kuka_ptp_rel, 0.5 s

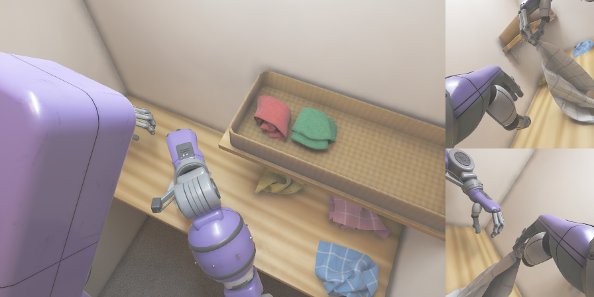R joints 36 10 -39 128 16 -73 11, 420 84 1051, 32 30 -90, 66 60 44, 0, tips 16 51 120, 23 59 126, 5 52 123, -12 52 122. L joints 20 36 8 101 89 -70 -57, 455 239 975, 26 -38 -89, -50 73 -46, 42, tips 15 -19 124, 21 -75 126, 4 -75 126, -13 -75 122. Torso joints 505. Base. Camera 132 -212 1748, 42 26 -87, 44 -90 -5

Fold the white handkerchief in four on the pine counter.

R: PTP_REL {A1 15.43, A2 -0.93, A3 -6.59, A4 -0.47, A5 -1.89, A6 -10.51, A7 15.16}
L: PTP_REL {A1 -0.14, A2 0.10, A3 0.79, A4 -1.20, A5 1.40, A6 -0.65, A7 -2.13}
L: GRIP(41.8)
